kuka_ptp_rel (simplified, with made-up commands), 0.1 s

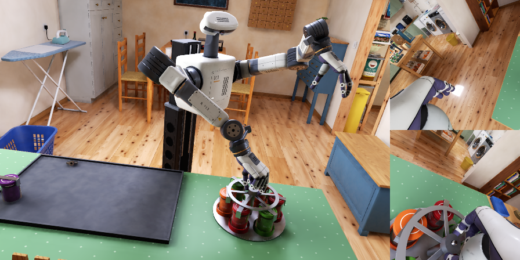R joints -43 124 18 104 84 -23 39, 575 -370 110, 1 0 -100, 99 15 1, 17, tips 14 25 124, 14 69 125, 6 45 63, -10 43 56, -22 41 51. L joints 110 6 -71 65 68 -98 55, 629 -19 414, 0 0 -100, -100 0 0, 96, tips 15 12 123, 21 -106 124, 4 -106 125, -13 -107 122, -28 -104 102. Torso joints 617. Base. Camera 920 -1146 684, -57 71 -42, 75 65 9

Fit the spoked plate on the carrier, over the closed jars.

R: PTP_REL {A1 0.04, A2 0.00, A3 -0.01, A4 0.05, A5 -0.08, A6 -0.03, A7 0.09}
R: GRIP(21.4)
R: SET_thumb({thumb_x -0.1, thumb_y -2.8, thumb_z 0.1})
R: SET_index({index_x -0.1, index_y 2.7, index_z 0.2})
L: PTP_REL {A1 0.00, A2 0.06, A3 0.02, A4 0.09, A5 0.01, A6 -0.02, A7 0.03}
